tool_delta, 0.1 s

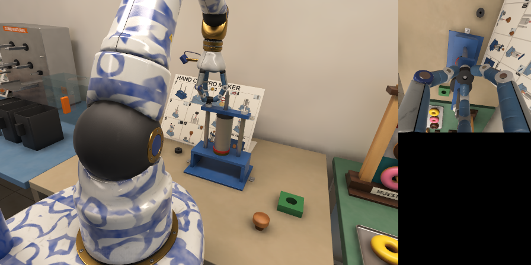R 44 239 764, -1 100 0, 69 1 72, 25, tips 0 -19 146, 17 10 146, -19 11 145. Base. Camera 511, 2 44 90, 100 -5 0

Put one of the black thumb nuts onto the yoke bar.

R500502501500501560485t500509496i486496494m512491494 B500500500
